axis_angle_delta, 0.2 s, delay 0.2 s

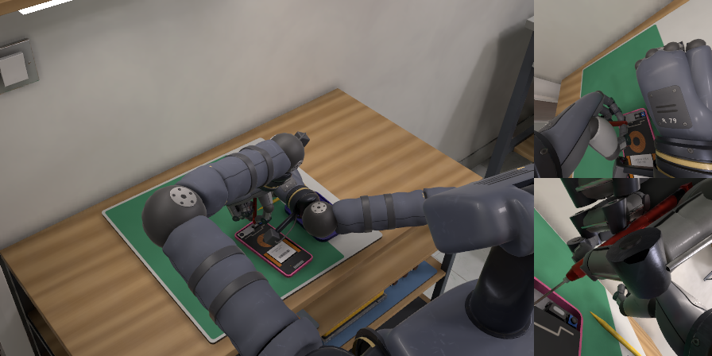R 718 36 836, 77 -5 -64, 62 31 73, 0, tips 35 65 102, 21 42 64, 5 40 64, -10 38 59, -22 38 55. L 585 111 843, -22 -6 -97, -76 -62 21, 0, tips 18 -36 106, 18 -57 108, 6 -45 63, -10 -43 56, -22 -42 51. Base. Camera -283 470 1796, 69 -31 -66, -39 -92 2

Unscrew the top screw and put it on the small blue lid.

right position: 0.0 0.0 0.0; thumb: 0.0 0.0 0.0; index: 0.0 0.0 0.1; middle: 0.0 0.0 0.0; ring: 0.0 0.0 0.0; little: 0.0 0.0 0.0
left position: -0.1 -0.1 -0.2; rotation: 0.02 0.01 1.00 14.5; thumb: 0.0 -0.8 -0.5; index: 0.1 0.6 -0.3; middle: 0.0 0.0 0.0; ring: 0.0 0.1 0.0; little: 0.0 0.0 0.0
